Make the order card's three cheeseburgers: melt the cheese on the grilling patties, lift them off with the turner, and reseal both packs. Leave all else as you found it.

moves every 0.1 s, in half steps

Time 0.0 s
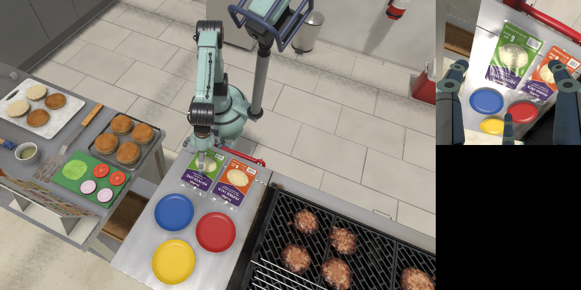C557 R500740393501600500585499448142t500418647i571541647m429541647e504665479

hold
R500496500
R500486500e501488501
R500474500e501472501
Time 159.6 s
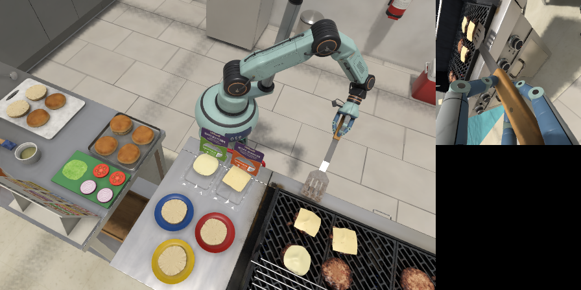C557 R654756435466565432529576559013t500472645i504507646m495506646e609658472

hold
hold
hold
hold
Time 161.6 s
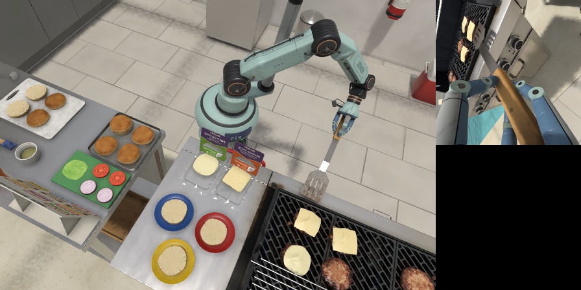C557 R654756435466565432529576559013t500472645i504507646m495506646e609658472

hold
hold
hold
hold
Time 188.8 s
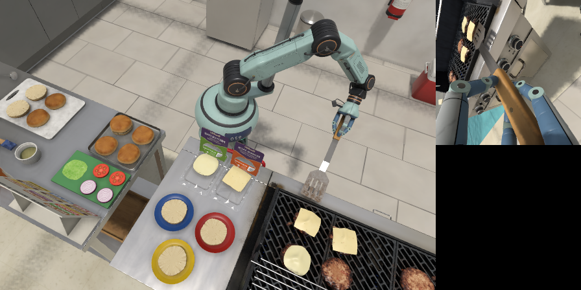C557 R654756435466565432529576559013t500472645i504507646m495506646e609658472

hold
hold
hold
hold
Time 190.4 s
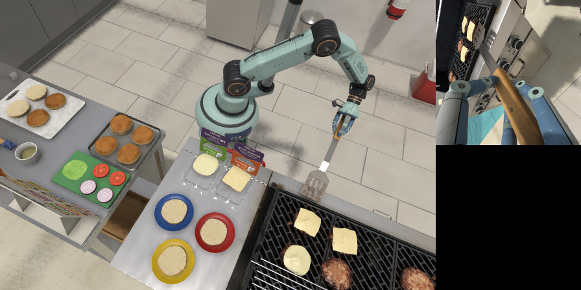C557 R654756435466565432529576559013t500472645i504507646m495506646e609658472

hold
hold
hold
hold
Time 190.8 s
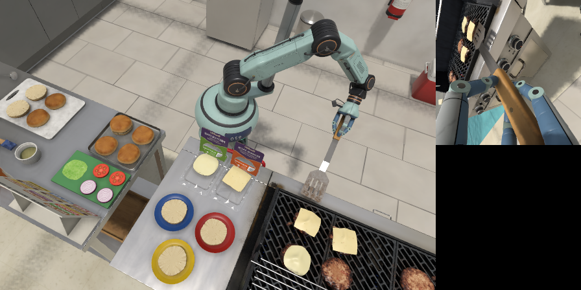C557 R654756435466565432529576559013t500472645i504507646m495506646e609658472

hold
hold
hold
hold
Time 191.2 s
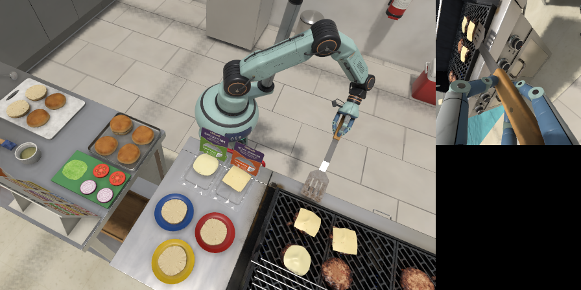C557 R654756435466565432529576559013t500472645i504507646m495506646e609658472

hold
hold
hold
hold
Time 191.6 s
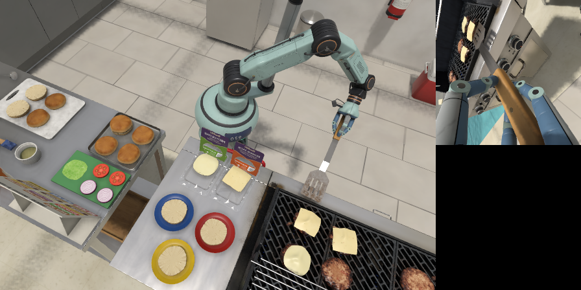C557 R654756435466565432529576559013t500472645i504507646m495506646e609658472

hold
hold
hold
hold
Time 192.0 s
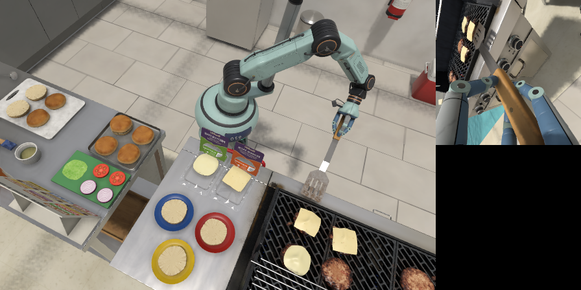C557 R654756435466565432529576559013t500472645i504507646m495506646e609658472

hold
hold
hold
hold
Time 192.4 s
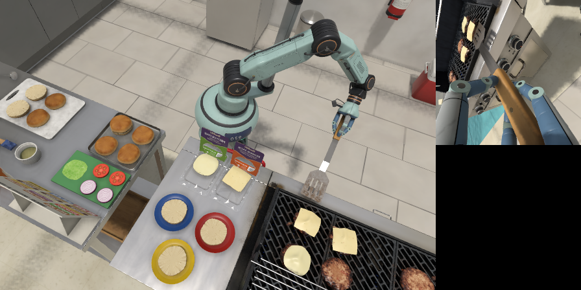C557 R654756435466565432529576559013t500472645i504507646m495506646e609658472

hold
hold
hold
hold
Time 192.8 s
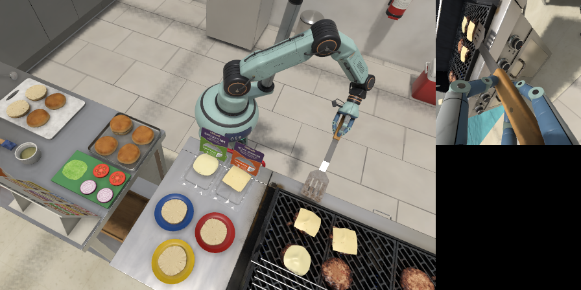C557 R654756435466565432529576559013t500472645i504507646m495506646e609658472

hold
hold
hold
hold
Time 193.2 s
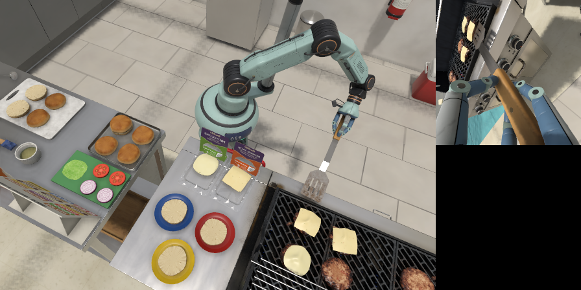C557 R654756435466565432529576559013t500472645i504507646m495506646e609658472

hold
hold
hold
hold
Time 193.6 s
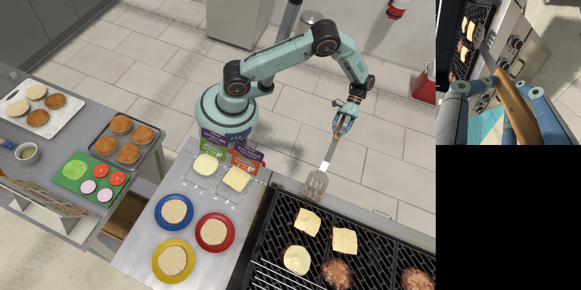C557 R654756435466565432529576559013t500472645i504507646m495506646e609658472

hold
hold
hold
hold
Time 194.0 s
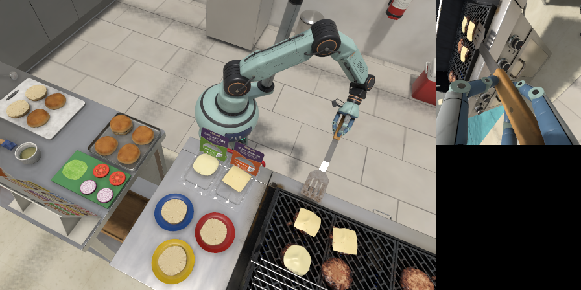C557 R654756435466565432529576559013t500472645i504507646m495506646e609658472

hold
hold
hold
hold
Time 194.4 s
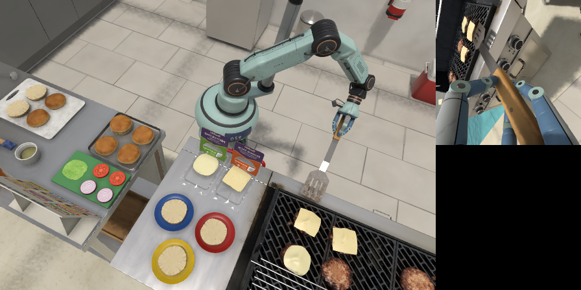C557 R654756435466565432529576559013t500472645i504507646m495506646e609658472

hold
hold
hold
hold
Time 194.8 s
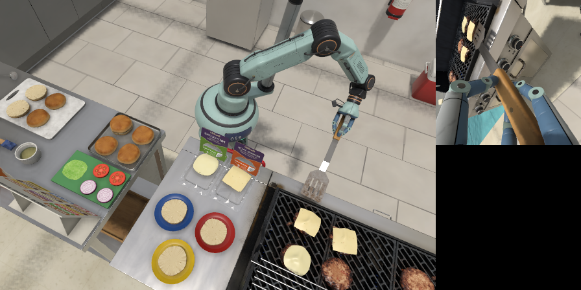C557 R654756435466565432529576559013t500472645i504507646m495506646e609658472

hold
hold
hold
hold
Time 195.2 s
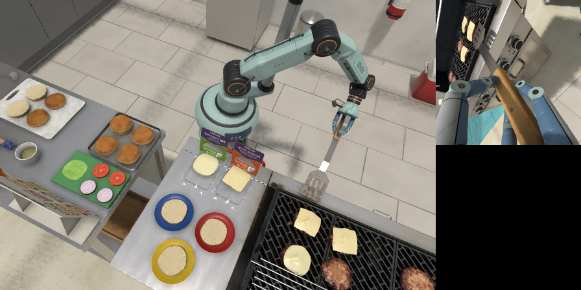C557 R654756435466565432529576559013t500472645i504507646m495506646e609658472

hold
hold
hold
hold
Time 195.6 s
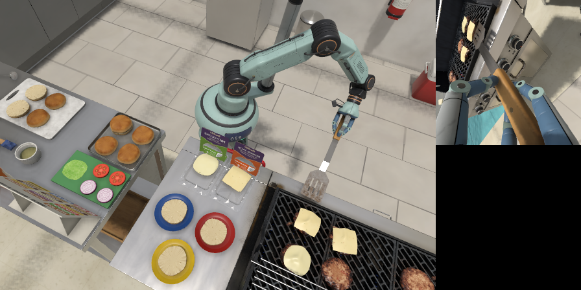C557 R654756435466565432529576559013t500472645i504507646m495506646e609658472

hold
hold
hold
hold
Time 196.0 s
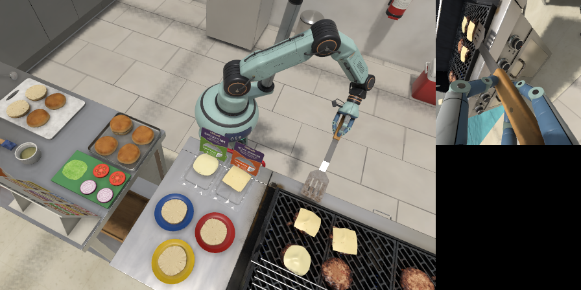C557 R654756435466565432529576559013t500472645i504507646m495506646e609658472

hold
hold
hold
hold
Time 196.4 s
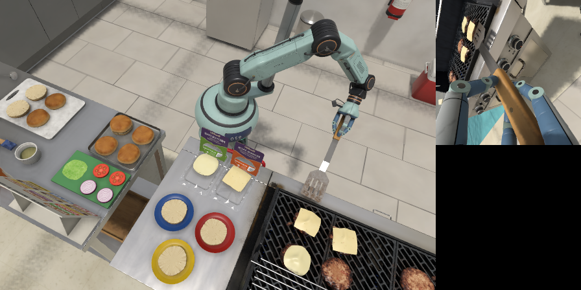C557 R654756435466565432529576559013t500472645i504507646m495506646e609658472

hold
hold
hold
hold
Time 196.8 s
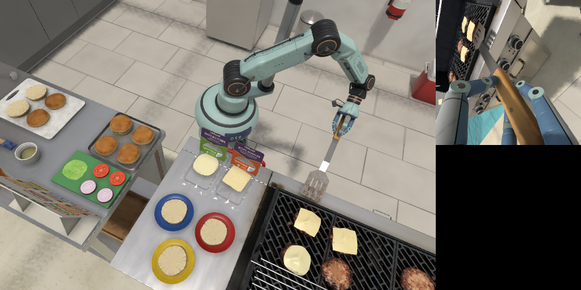C557 R654756435466565432529576559013t500472645i504507646m495506646e609658472

hold
hold
hold
hold
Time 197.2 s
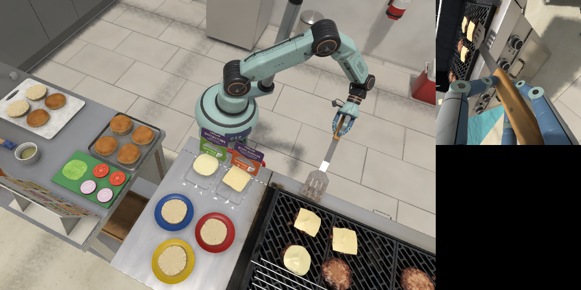C557 R654756435466565432529576559013t500472645i504507646m495506646e609658472

hold
hold
hold
hold
